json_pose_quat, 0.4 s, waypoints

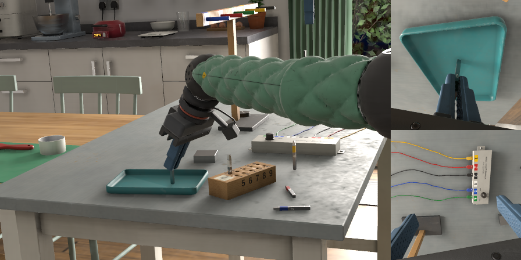R 740 -431 306, 0 0 -100, 0 100 0, 110. L 1014 -76 50, 45 -21 -87, 43 90 0, 5. Camera 701 1138 407, 20 -95 -23, -98 -19 -6
{"right": {"position": [0.740, -0.431, 0.306], "rotation": [0.001, 0.000, -1.000, 0.000], "gripper": 0.110}, "left": {"position": [1.014, -0.076, 0.050], "rotation": [0.252, 0.211, 0.943, -0.056], "gripper": 0.005}}

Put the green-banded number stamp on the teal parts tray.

{"left": {"rotation": [0.250, 0.211, 0.943, -0.056], "gripper": 0.030}}
